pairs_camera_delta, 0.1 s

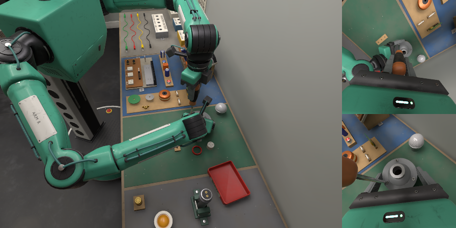R 120 25 803, 23 -7 97, 94 28 -21, 98. L 81 -72 674, 0 61 79, 60 -63 49, 29. Base. Camera 1497, 0 -62 -78

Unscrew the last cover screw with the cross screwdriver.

R: position x=+0 y=+0 z=+0 rotation rx=+0.0 ry=+0.0 rz=+0.1 grip=-10 | L: position x=+1 y=+2 z=+1 rotation rx=+0.0 ry=+4.0 rz=+5.1 grip=-29 | base forward=+0 left=+0 turn_left=+0.0
